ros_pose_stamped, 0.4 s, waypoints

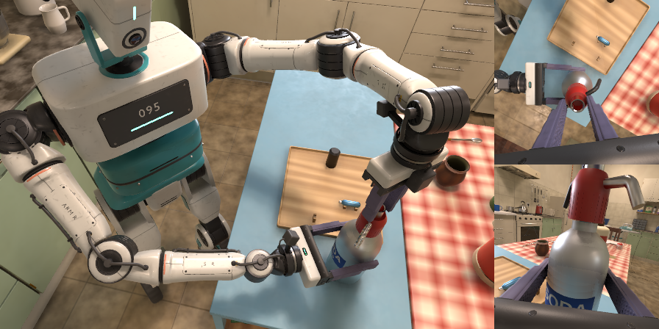R 581 275 949, 37 92 -11, 93 -37 0, 96. L 578 264 1115, 0 0 -100, 16 99 0, 39. Base. Camera 695 -151 1677, -50 38 -78, 60 80 0
right_pose: {position: {x: 0.5809, y: 0.2750, z: 0.9492}, orientation: {x: -0.616, y: -0.418, z: -0.554, w: 0.374}}
right_gripper: {position: 0.0957}
left_pose: {position: {x: 0.5780, y: 0.2637, z: 1.1153}, orientation: {x: 0.080, y: 0.997, z: 0.002, w: 0.002}}
left_gripper: {position: 0.0387}
base: {forward: 0.0000, left: 0.0000, turn_left: 0.000}

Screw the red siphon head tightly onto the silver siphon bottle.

right_pose: {position: {x: 0.5810, y: 0.2749, z: 0.9492}, orientation: {x: -0.615, y: -0.417, z: -0.554, w: 0.375}}
right_gripper: {position: 0.0857}
left_pose: {position: {x: 0.5753, y: 0.2629, z: 1.1154}, orientation: {x: -0.180, y: 0.984, z: 0.001, w: -0.001}}
base: {forward: -0.0002, left: 0.0000, turn_left: 0.000}
